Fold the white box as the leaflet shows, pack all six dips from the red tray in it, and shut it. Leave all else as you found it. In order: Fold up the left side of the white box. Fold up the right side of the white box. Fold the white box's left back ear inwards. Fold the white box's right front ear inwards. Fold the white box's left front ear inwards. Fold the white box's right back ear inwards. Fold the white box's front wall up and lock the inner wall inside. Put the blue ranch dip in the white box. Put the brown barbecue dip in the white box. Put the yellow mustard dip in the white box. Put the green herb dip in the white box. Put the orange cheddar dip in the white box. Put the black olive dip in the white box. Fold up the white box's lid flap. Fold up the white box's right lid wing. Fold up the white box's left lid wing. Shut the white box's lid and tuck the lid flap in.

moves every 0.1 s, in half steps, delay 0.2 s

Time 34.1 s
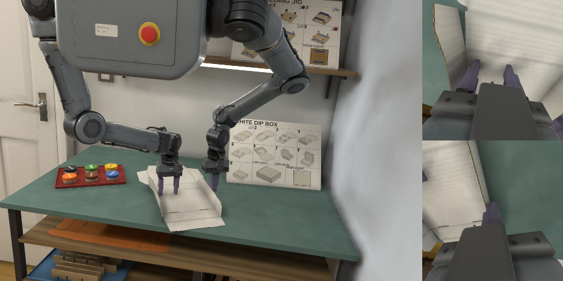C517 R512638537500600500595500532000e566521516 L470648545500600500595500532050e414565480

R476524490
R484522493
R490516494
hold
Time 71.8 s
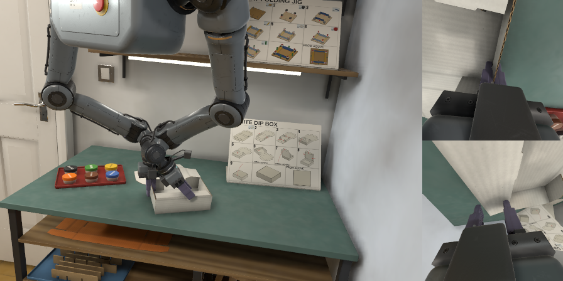C517 R493633518560577523469495595044e518541470 L454648539500600500404500471005e379550517

hold
R503500499
hold
R501500498500500500497
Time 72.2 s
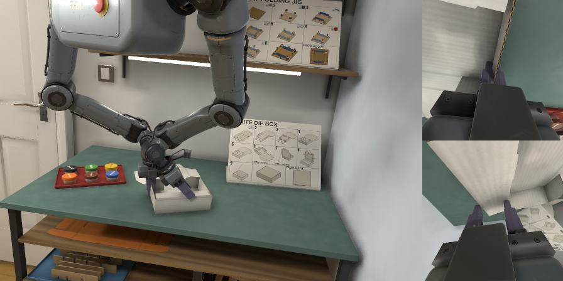C517 R493633519560577523469495595044e517541471 L454648539500600501404500471005e380550518

hold
hold
hold
R502502501500498500500
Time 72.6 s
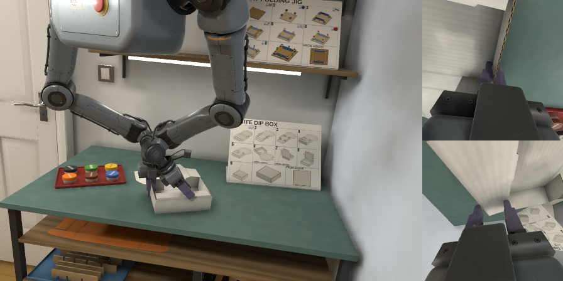C517 R493633519560577523469495595042e517541471 L454648539500600501404500471005e380550518

R503500502505492503500
R504498500513486506500
R505496499516484505500 L500500500
R502498497517482506503
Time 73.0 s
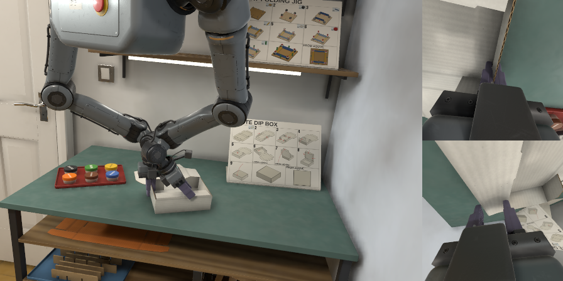C517 R494632519556577532462488592041e522539472 L454648539500600501404500470005e380550518

R499502497515486507500
R499508497501498503500
R500512500488510497500
R500512500484512495500
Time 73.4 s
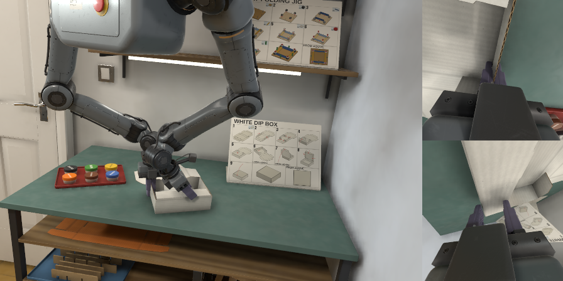C517 R494633518551576541457481588041e527534475 L454648539500600501404500471005e380550518

R503512499487510494500
R503512502489510495500
R503510502488510497500
R502510501490510497500
